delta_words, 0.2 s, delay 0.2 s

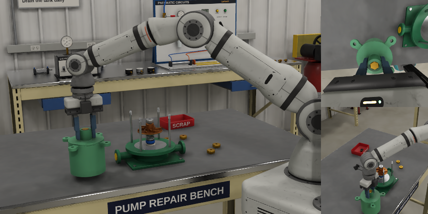R -243 402 1358, 1 100 0, 93 -1 36, 38. Camera 544, -1 23 97, 100 2 0

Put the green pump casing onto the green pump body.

R right 38 up 102 away 31 tipaway 0 close 12
